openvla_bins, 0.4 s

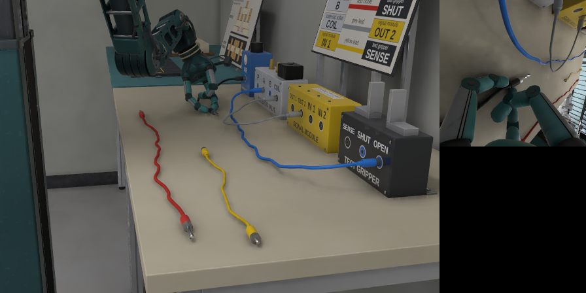R -22 -107 1407, 33 89 -32, -35 -20 -91, 22, tips 0 -17 145, -19 -11 99, -16 9 152. Base. Camera 1145, 1 -96 -29

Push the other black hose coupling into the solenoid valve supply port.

128 128 128 126 128 128 45 128 128 128 128 128 128 124 130 129 128 128 128
